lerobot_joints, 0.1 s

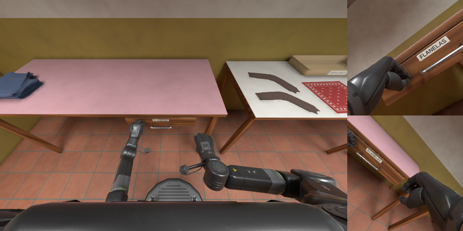R joints 24 44 -80 137 -29 -88 76, 318 -123 854, 39 -5 -92, 92 9 38, 15, tips 15 32 125, 21 61 125, 4 62 125, -12 62 122, -28 64 109. L joints -1 -1 8 74 142 -26 -145, 512 209 740, 82 -11 -57, -56 8 -82, 0, tips 14 -39 124, 21 -48 125, 4 -46 123, -12 -49 121, -28 -53 109. Torso joints 329. Base. Head 0 52. Camera 71 -1 1413, 61 0 -79, 0 -100 0
{"right_j1.pos": 23.6, "right_j2.pos": 44.3, "right_j3.pos": -79.9, "right_j4.pos": 137.4, "right_j5.pos": -29.5, "right_j6.pos": -87.8, "right_j7.pos": 76.4, "right_grip.pos": 15, "right_thumb_x.pos": 14.8, "right_thumb_y.pos": 31.9, "right_thumb_z.pos": 124.6, "right_index_x.pos": 20.9, "right_index_y.pos": 61.3, "right_index_z.pos": 125.1, "right_middle_x.pos": 4.0, "right_middle_y.pos": 61.7, "right_middle_z.pos": 125.5, "right_ring_x.pos": -12.5, "right_ring_y.pos": 61.9, "right_ring_z.pos": 121.7, "right_little_x.pos": -27.5, "right_little_y.pos": 64.2, "right_little_z.pos": 109.3, "left_j1.pos": -1.5, "left_j2.pos": -1.5, "left_j3.pos": 7.9, "left_j4.pos": 73.8, "left_j5.pos": 141.6, "left_j6.pos": -26.0, "left_j7.pos": -145.1, "left_grip.pos": 0, "left_thumb_x.pos": 13.9, "left_thumb_y.pos": -38.8, "left_thumb_z.pos": 123.9, "left_index_x.pos": 21.5, "left_index_y.pos": -48.1, "left_index_z.pos": 124.9, "left_middle_x.pos": 4.2, "left_middle_y.pos": -45.9, "left_middle_z.pos": 122.9, "left_ring_x.pos": -12.4, "left_ring_y.pos": -49.1, "left_ring_z.pos": 121.0, "left_little_x.pos": -27.7, "left_little_y.pos": -52.8, "left_little_z.pos": 109.0, "t1.pos": 329.0, "forward.pos": 0.0, "left.pos": 0.0, "turn_left.pos": 0.0, "pan.pos": 0.0, "tilt.pos": 51.6}

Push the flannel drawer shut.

{"right_j1.pos": 23.6, "right_j2.pos": 44.3, "right_j3.pos": -79.9, "right_j4.pos": 137.3, "right_j5.pos": -29.4, "right_j6.pos": -87.8, "right_j7.pos": 76.4, "right_grip.pos": 16, "right_thumb_x.pos": 14.8, "right_thumb_y.pos": 31.6, "right_thumb_z.pos": 124.6, "right_index_x.pos": 20.9, "right_index_y.pos": 61.6, "right_index_z.pos": 125.9, "right_middle_x.pos": 4.1, "right_middle_y.pos": 61.8, "right_middle_z.pos": 125.7, "right_ring_x.pos": -12.5, "right_ring_y.pos": 62.0, "right_ring_z.pos": 121.7, "right_little_x.pos": -27.6, "right_little_y.pos": 64.0, "right_little_z.pos": 108.7, "left_j1.pos": 0.0, "left_j2.pos": -1.2, "left_j3.pos": 7.7, "left_j4.pos": 72.3, "left_j5.pos": 141.3, "left_j6.pos": -25.8, "left_j7.pos": -144.8, "left_grip.pos": 0, "left_thumb_x.pos": 13.9, "left_thumb_y.pos": -43.5, "left_thumb_z.pos": 122.6, "left_index_x.pos": 22.2, "left_index_y.pos": -50.6, "left_index_z.pos": 125.0, "left_middle_x.pos": 3.6, "left_middle_y.pos": -48.9, "left_middle_z.pos": 124.3, "left_ring_x.pos": -12.6, "left_ring_y.pos": -51.4, "left_ring_z.pos": 121.7, "left_little_x.pos": -27.5, "left_little_y.pos": -53.0, "left_little_z.pos": 109.0, "t1.pos": 329.0, "forward.pos": 0.0, "left.pos": 0.0, "turn_left.pos": 0.0, "pan.pos": 0.1, "tilt.pos": 51.6}
